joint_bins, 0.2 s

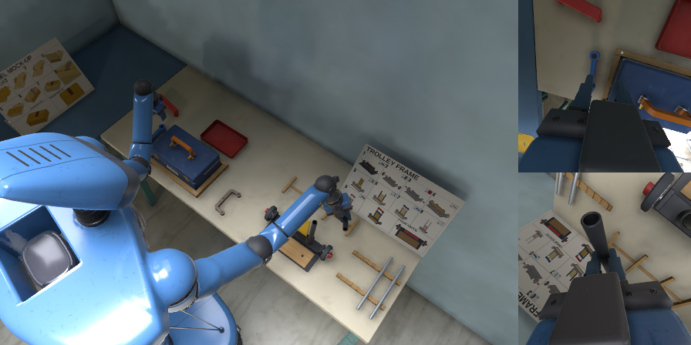R joints -2 44 63 -22 -91 126, 733 -272 172, 27 -37 -89, -74 51 -43, 18. L joints 46 30 95 0 -113 -30, 457 603 188, 15 15 -98, 28 -96 -11, 42. Torso joints 666. Base. Camera 68 -580 1593, 33 40 -85, 77 -64 -1

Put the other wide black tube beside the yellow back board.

118 128 132 115 120 108 1 141 135 99 129 129 118 113 128 128 128 128
